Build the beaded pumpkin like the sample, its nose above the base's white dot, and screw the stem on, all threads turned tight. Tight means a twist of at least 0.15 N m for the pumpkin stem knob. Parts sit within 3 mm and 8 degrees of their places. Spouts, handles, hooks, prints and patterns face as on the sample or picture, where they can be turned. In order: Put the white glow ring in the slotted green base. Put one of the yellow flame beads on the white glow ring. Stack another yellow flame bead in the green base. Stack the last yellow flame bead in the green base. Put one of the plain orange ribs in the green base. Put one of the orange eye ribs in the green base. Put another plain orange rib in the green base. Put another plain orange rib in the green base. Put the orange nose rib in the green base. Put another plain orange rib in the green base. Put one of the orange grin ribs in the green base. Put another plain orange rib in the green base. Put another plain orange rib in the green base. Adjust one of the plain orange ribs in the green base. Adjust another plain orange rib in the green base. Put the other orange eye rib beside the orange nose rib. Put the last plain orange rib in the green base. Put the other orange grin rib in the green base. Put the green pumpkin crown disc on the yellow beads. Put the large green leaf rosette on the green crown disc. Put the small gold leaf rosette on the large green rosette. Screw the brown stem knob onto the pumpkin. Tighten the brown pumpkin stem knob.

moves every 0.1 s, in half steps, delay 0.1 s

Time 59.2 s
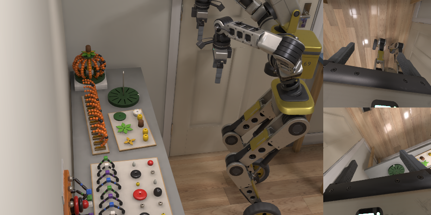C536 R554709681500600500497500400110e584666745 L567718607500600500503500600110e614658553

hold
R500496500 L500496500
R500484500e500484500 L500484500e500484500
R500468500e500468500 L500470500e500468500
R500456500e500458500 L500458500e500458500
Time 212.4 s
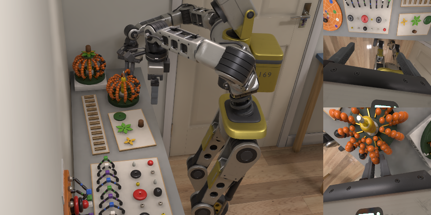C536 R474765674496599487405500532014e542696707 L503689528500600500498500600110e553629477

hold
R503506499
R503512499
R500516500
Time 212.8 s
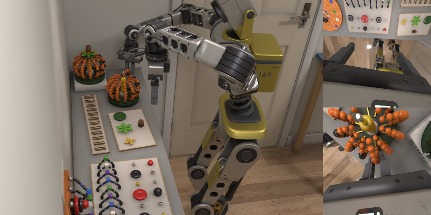C536 R474766674496599487405500532014e542697707 L503689528500600500498500600110e553629477

R500518500
R500520500
R500518500
R500510500
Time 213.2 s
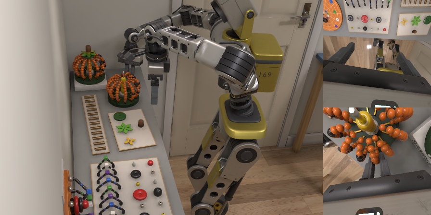C536 R474770674496599487405500532014e542698706 L503689528500600500498500600110e553629477

hold
hold
R500500500500500500510
R500500500500500500509
hold
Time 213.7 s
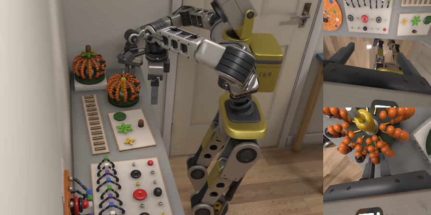C536 R474771674496599487405500532022e542698706 L503689528500600500498500600110e553629477

hold
R500498500
R500486500
R500468500
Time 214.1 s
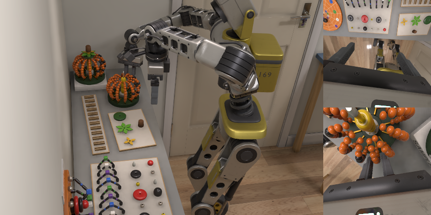C536 R474771674496599487405500532023e542698706 L503689528500600500498500600110e553629477

R500442500
R498422495
R493414486500498500500
R489418471501494498500
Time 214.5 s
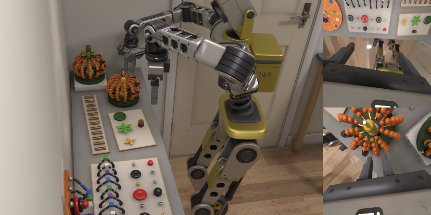C536 R474757673495599487405500532023e542695708 L503689528500600500498500600110e553629477

R484440453503488499500
R480468433505482498540
R479500411507476499540
R480524391507470499540
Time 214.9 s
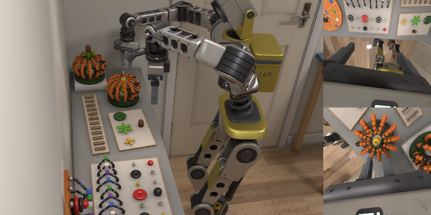C536 R470746662498599489402500521040e536694704 L503689528500600500498500600110e553629477

R484542382507466499518
R488552384509466500500
R491562386509466500500
R493568391509468500500
